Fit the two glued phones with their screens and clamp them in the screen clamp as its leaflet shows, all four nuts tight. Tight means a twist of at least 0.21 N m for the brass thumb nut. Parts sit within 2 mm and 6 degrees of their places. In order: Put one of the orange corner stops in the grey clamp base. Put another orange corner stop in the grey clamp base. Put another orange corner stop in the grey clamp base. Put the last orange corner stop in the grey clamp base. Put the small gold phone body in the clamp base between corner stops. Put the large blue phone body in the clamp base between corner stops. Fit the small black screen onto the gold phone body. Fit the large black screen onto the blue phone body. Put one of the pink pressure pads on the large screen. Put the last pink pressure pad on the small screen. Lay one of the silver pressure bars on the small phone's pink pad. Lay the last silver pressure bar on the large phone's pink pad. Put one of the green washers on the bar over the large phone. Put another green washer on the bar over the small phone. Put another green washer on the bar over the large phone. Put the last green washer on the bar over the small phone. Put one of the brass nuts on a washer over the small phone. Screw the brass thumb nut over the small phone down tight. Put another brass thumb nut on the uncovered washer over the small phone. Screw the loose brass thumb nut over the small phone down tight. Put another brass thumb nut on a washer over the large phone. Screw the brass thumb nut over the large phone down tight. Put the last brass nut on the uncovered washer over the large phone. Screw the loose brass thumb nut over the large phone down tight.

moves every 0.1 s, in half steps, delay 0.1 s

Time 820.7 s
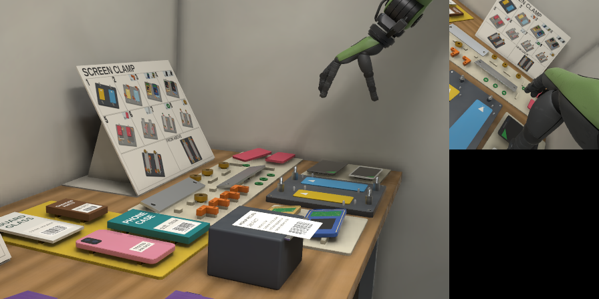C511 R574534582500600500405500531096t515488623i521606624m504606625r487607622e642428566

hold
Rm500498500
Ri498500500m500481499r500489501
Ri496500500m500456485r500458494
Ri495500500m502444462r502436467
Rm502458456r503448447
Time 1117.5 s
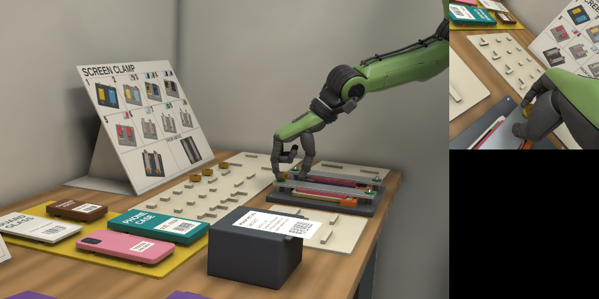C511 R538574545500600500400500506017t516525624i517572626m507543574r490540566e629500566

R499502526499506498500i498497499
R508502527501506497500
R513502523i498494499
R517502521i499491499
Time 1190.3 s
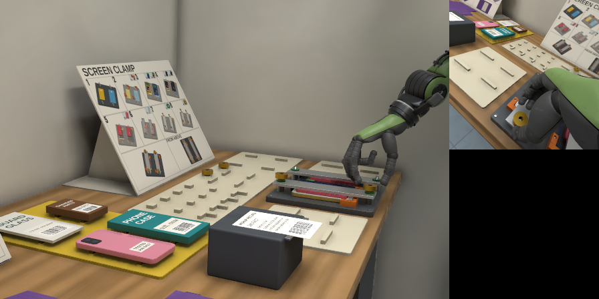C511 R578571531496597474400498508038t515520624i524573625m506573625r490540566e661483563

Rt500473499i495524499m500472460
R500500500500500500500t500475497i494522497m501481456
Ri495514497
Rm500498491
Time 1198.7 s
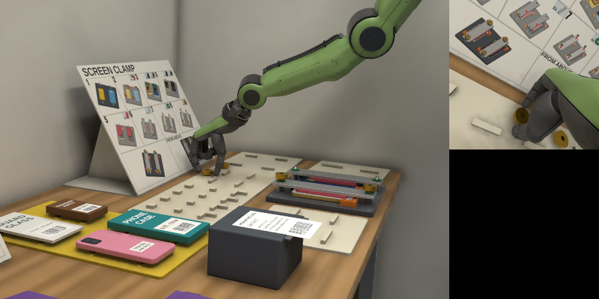C511 R493583583500600500411500546018t515524625i515571625m506543574r490540566e578499558

Rt500505500i500496500
Rt500505500i500496500
Rt500505500i500496500
Rt500502499i500498500
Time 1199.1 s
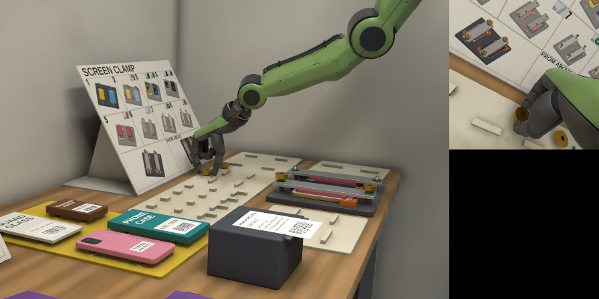C511 R493583583500600500411500546011t515529625i515567625m506543574r490540566e578499558

Rt501507497i501493498m500500499r500500498
Rt501513496i502488497m500500497r500500497
Rt501514496i502487496
Ri502487496m500500497r500500497
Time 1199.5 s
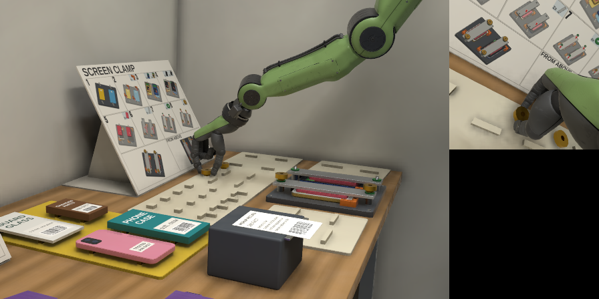C511 R493583583500600500411500546010t515530624i516566625m506544572r490540564e578499558

Rm500500497r500500497
Rm500500497
Rm500500497r500500497
hold
Rm500500497r500501497
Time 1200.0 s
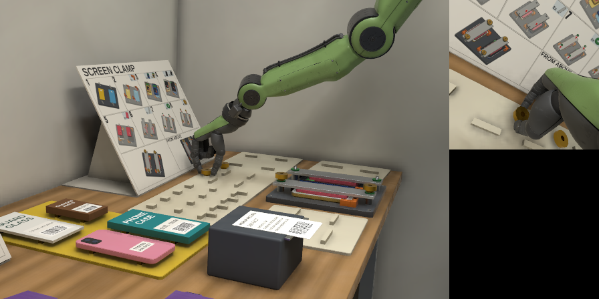C511 R493583583500600500411500546009t515530624i516566625m507544568r490540560e578499558

hold
R499498498t502514496m500500497r500501498
hold
hold
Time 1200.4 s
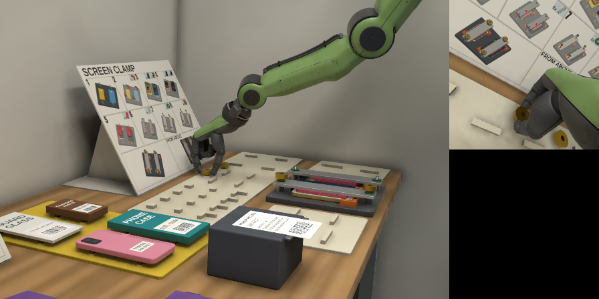C511 R493583583500600500411500546009t515530624i516566625m507544565r490541557e578499558

Rm500501499r500501499
hold
R500498500
R500490500
R503480501
R518470505503502501500
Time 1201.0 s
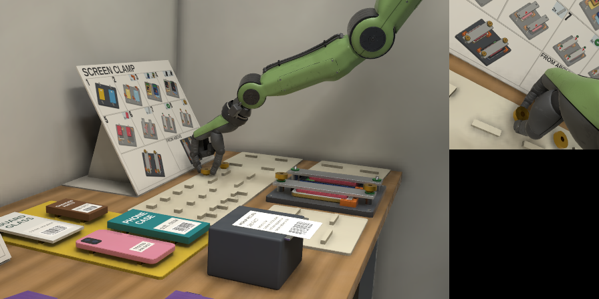C511 R493582583500600500411500546010t515530624i516566625m507545563r490542556e578499558

R540466509
R576472511504502502500
R602480508504502502500
R618486502502500503500
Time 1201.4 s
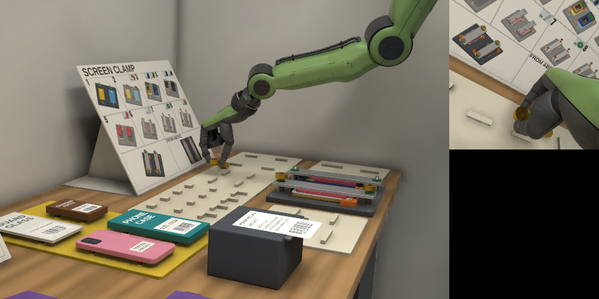C511 R501576585499600502412498548010t515530624i516566625m507545563r490542556e592503562

R620486491502496503500
R616488479500492500500
R611488471499492498500
R599488464497492499500
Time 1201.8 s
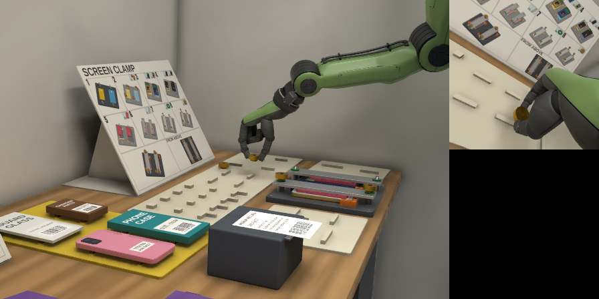C511 R524572584497600504411496546010t515530624i516566625m507545563r490542556e619504569

R586490463496492498500
R565492468496492498500
R548496475
R526498485497496499500
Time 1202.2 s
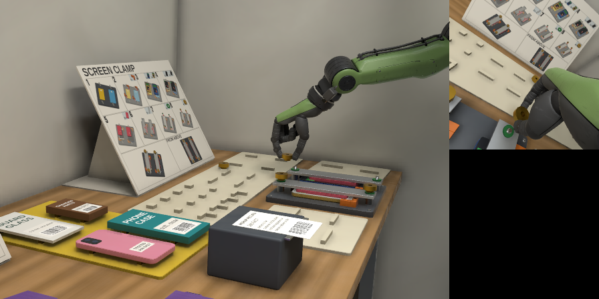C511 R542570578498600502409498541010t515530624i516566625m507545563r490542556e636500572

R512500492
hold
hold
R499500498
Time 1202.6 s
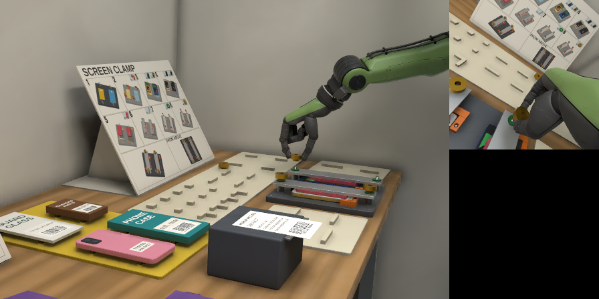C511 R546570576498600501408498539010t515530624i516566625m507545563r490542556e640499572

hold
R499504498
R499510498502496499500
R500512500t503514496i501488496r500501500
R500512500502496499500
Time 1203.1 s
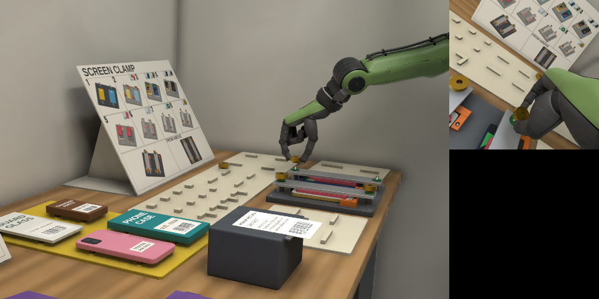C511 R545571575499600501407498538010t515530624i516566625m507545563r490543556e639499572

R500512500
R500510500
hold
hold
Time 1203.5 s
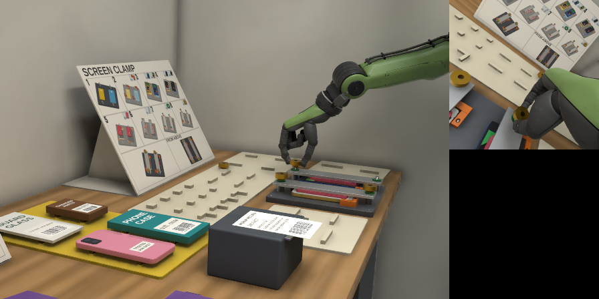C511 R546573576499600502407498537010t517530624i515566625m507545563r490543556e639500571

R499500498
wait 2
R500500500495506503500
R500500500489514505500
R501500502486522507500
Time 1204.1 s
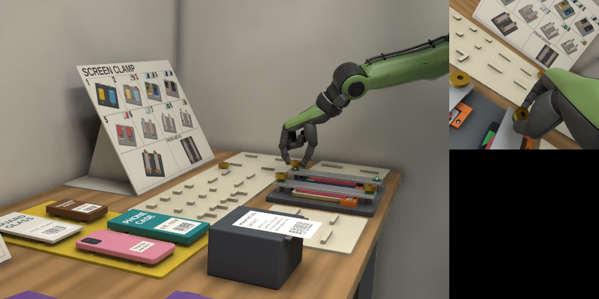C511 R546573576498600500408498539010t516530624i515566625m507545563r490543556e639500571

R502502503482524510500
R502502503479524512500
R502500503479524515500
R502500503479522515500
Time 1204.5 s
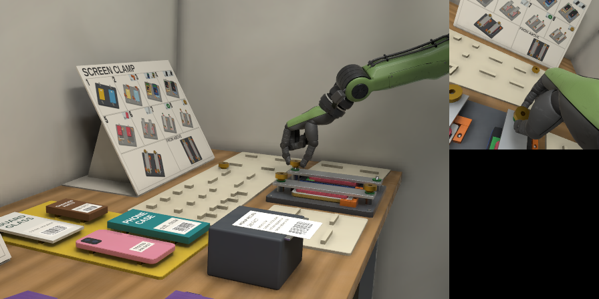C511 R546574576490599488416498554010t515531624i515566625m507545563r490543556e640499572

R503502505477520516500
R503502505476518519500
R503502505477514520500
R502502503477510520500t502513497i502487497
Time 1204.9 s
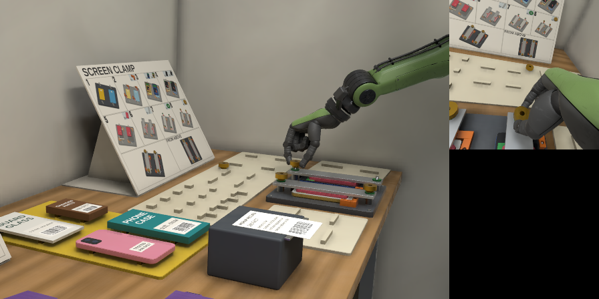C511 R546574576475593474424498565010t516530624i515566625m507545563r490543556e643497574

R502502503479508519500t501510498i501490498
R502502503486506512500t500503499i500497499
Rt500499500i500501500
Rt500498500i500502500
